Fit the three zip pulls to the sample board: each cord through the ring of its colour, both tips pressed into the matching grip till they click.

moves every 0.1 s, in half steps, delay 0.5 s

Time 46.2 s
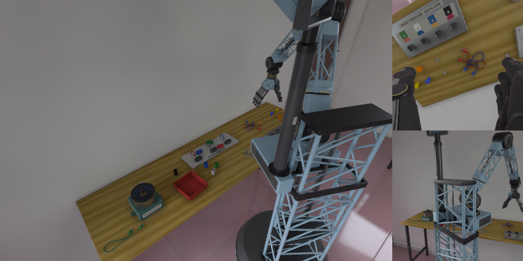C536 R619706608500600501402500481152t500408676i530590678m500590678r470590678e642556528

hold
B500500496
B500500485
B500500470
R504500500 B500500455
B500500444
R503500501 B500500437
B500500434
R502500499 B500500434
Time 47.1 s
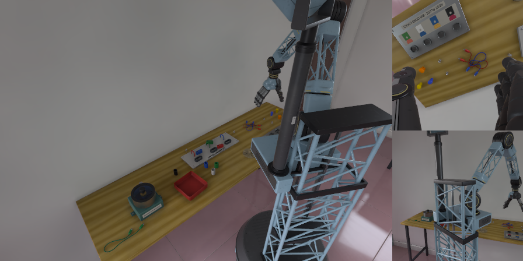C536 R624706609500600501401500484152t500408676i530590678m500590678r470590678e643556528

B500500437
B500500444
B500500455
R498500501 B500500468
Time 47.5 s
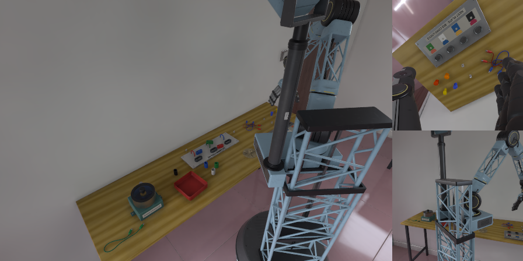C536 R652706607500600501400500501152t500408676i530590678m500590678r470590678e655556525

R497500502 B500500483
R494500502 B496500495
B486500501
B472500501
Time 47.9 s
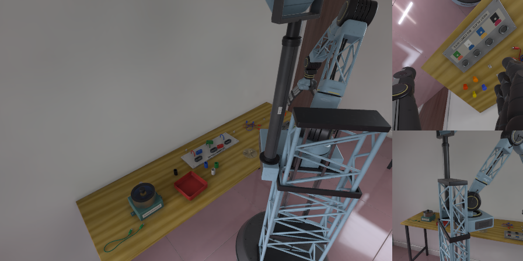C536 R680706600500600501402500519152t500408676i530590678m500590678r470590678e669556519

R501496494 B459500501
B449500501
B442500501
B438500500
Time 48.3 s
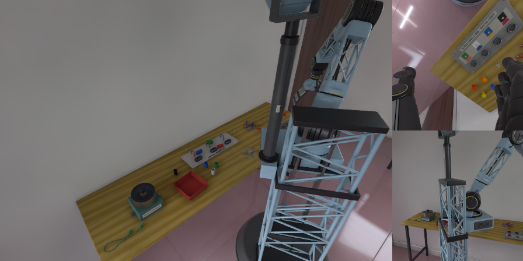C536 R686706598500600500403500523152t500408676i530590678m500590678r470590678e673556516

B438500500
B442500500
B449500500
B458500500
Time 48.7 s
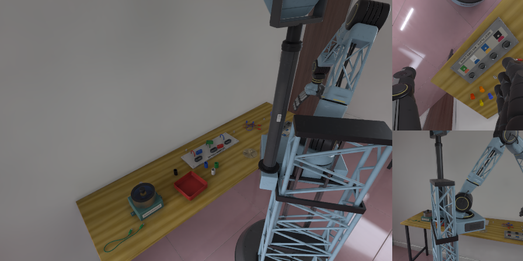C536 R681706579500600500403500523152t500408676i530590678m500590678r470590678e669556500

B470500500
B485500500
B496500502
B500500509
